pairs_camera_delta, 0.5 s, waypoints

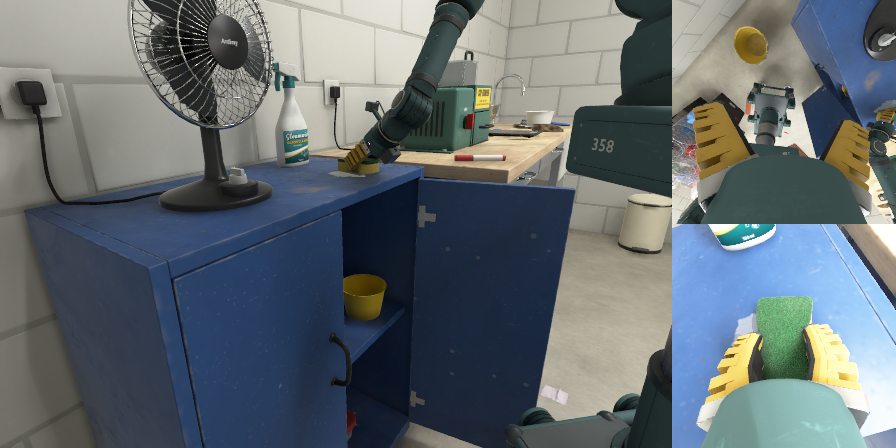R 62 -157 923, -50 44 75, 74 -24 63, 41. L -28 -298 300, 3 95 32, -14 -31 94, 87. Camera 592, -3 -95 -32

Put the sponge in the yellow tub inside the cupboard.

R: position x=-55 y=+7 z=-11 grip=-4 | L: position x=+0 y=+0 z=+0 grip=+1
